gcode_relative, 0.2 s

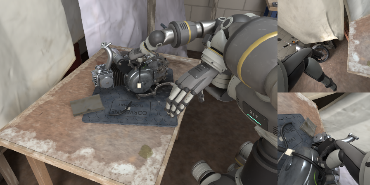R 370 -611 193, -15 -33 -93, 91 -42 0, 2, tips 12 28 105, 17 48 106, 5 37 54, -8 35 48, -18 34 44. L 469 -51 392, 0 0 -100, -100 0 0, 81, tips 13 10 103, 18 -89 104, 3 -90 105, -11 -90 102, -24 -88 86. Camera 749 296 739, -32 -74 -59, -92 40 0

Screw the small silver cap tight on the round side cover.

T1 G91 G1 X0.0 Y0.0 Z0.0 A0.4 B0.0 C0.7 S2.1
T1 M100 (thumb) -0.7 -2.7 0.5
T1 M100 (index) 0.9 2.5 0.5
T1 M100 (ring) 0.0 -0.9 -0.1
